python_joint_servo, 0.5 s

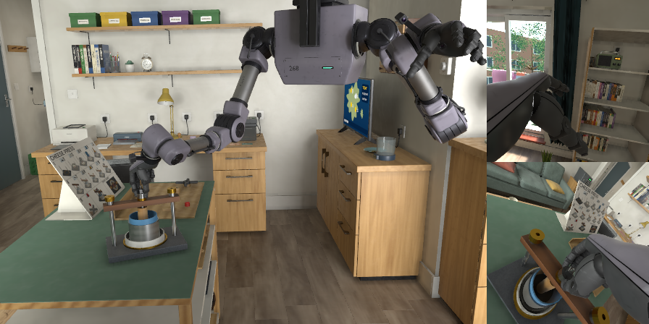R joints 27 5 64 -32 -101 103, 509 -425 190, 0 -1 -100, -32 -95 1, 19, tips 9 30 124, 22 64 125, 5 65 125, -12 43 55, -28 40 51. L joints 19 38 126 2 -74 80, 566 430 598, 79 -15 -59, -46 -78 -42, 96, tips 15 12 123, 26 -105 124, 5 -106 125, -16 -106 122, -40 -102 103. Torso joints 803. Base. Camera 1455 510 607, -84 -48 -24, -49 87 -2
right.servo_j([0.470, 0.093, 1.112, -0.551, -1.755, 1.794])
right.gripper.move(0.019)
right.move_thumb(0.009, 0.030, 0.124)
right.move_index(0.022, 0.064, 0.125)
right.move_middle(0.005, 0.065, 0.125)
right.move_ring(-0.012, 0.043, 0.055)
right.move_little(-0.028, 0.040, 0.051)
left.servo_j([0.333, 0.656, 2.207, 0.030, -1.296, 1.400])
left.gripper.move(0.096)
left.move_thumb(0.015, 0.012, 0.123)
left.move_index(0.026, -0.105, 0.124)
left.move_middle(0.005, -0.106, 0.125)
left.move_ring(-0.016, -0.106, 0.122)
left.move_little(-0.040, -0.102, 0.103)
torso.move(0.803)
base.move(0.000, 0.000, 0.000)

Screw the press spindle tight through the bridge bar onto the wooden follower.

right.servo_j([0.527, 0.097, 1.028, -0.522, -1.817, 1.933])
right.gripper.move(0.005)
right.move_thumb(0.022, 0.055, 0.115)
right.move_index(0.021, 0.052, 0.121)
right.move_middle(0.005, 0.054, 0.121)
right.move_little(-0.027, 0.040, 0.051)
